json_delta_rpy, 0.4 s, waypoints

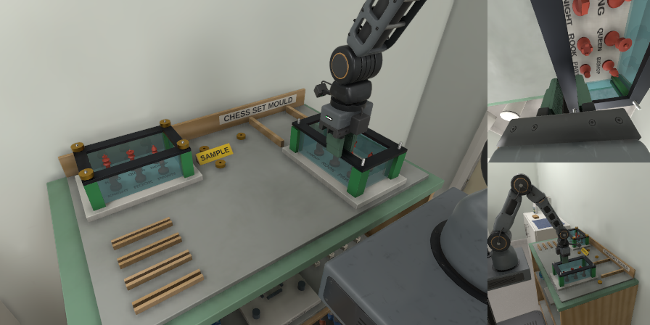R 401 -65 116, 0 -3 -100, 0 -100 3, 25. Base. Camera 11 418 495, 70 -41 -58, -52 -85 -1

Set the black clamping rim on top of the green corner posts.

{"arm": {"position": {"x": 1.7, "y": 0.3, "z": -2.1}, "rotation": {"roll": -0.3, "pitch": -0.2, "yaw": -0.2}, "grip": 0.00}}
